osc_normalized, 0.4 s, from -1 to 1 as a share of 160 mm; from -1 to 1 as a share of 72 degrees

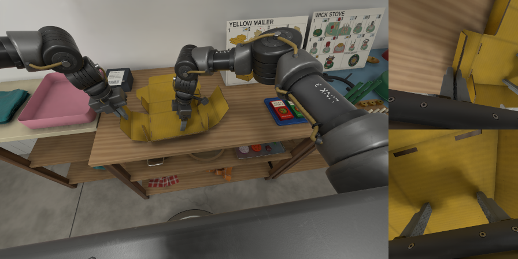R 563 -11 16, -1 17 -98, -100 -8 0, 86. L 548 210 94, 2 -18 -98, 8 -98 18, 3. Base. Head -8 55. Camera 118 -10 569, 57 -8 -82, -14 -99 0

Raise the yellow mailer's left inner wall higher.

[0.000, 0.000, 0.000, 0.000, 0.000, 0.000, -0.56, 0.016, -0.197, 0.162, -0.007, 0.001, 0.001, 0.92, 0.000, 0.000, 0.000, 0.000, 0.000]
